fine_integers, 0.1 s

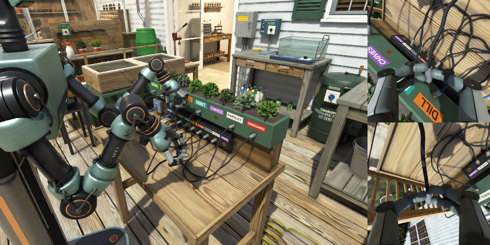R 474 -235 203, 57 1 -82, 42 85 31, 5, tips 0 -12 130, 12 8 131, -12 12 132. L 597 132 209, 40 -24 -88, -67 58 -46, 5, tips 0 12 130, 12 -9 130, -12 -11 132. Base. Camera 296 -778 629, 29 84 -47, 94 -34 -3
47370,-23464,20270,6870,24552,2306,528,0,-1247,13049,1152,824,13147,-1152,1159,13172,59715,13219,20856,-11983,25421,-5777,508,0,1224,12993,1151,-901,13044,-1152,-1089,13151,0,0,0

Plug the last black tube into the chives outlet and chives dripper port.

47590,-23307,20266,5338,24894,1583,0,0,661,11643,1151,-760,12125,-1151,-673,12053,61907,9906,20980,-9914,26097,-6955,0,0,-1076,11193,1152,999,11844,-1152,1011,11751,2,-5,3
